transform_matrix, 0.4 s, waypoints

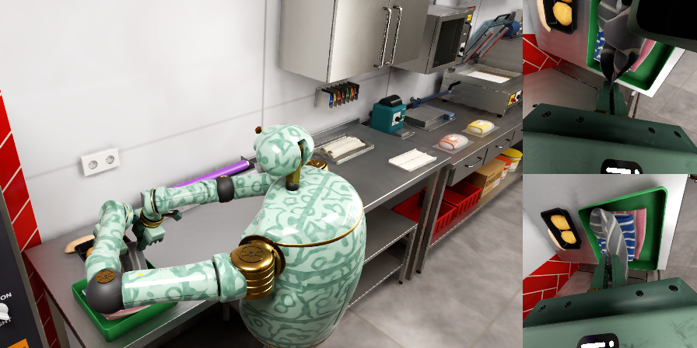R 488 74 234, 41 -2 -91, -84 39 -39, 8. L 538 179 235, 39 -6 -92, -84 38 -38, 4. Base. Camera -272 945 1105, 33 -81 -48, -92 -39 3
right matrix: -0.359 -0.838 0.411 0.488 -0.922 0.386 -0.018 0.074 -0.143 -0.385 -0.912 0.234; gripper: 0.008
left matrix: -0.376 -0.842 0.386 0.538 -0.922 0.383 -0.063 0.179 -0.095 -0.380 -0.920 0.235; gripper: 0.004
base: 0.000 0.000 0.000

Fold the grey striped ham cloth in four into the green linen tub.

right matrix: -0.364 -0.850 0.381 0.474 -0.921 0.390 -0.009 0.080 -0.141 -0.354 -0.924 0.223; gripper: 0.005
left matrix: -0.379 -0.853 0.358 0.524 -0.921 0.386 -0.055 0.186 -0.091 -0.351 -0.932 0.224; gripper: 0.006
base: 0.000 0.000 0.001
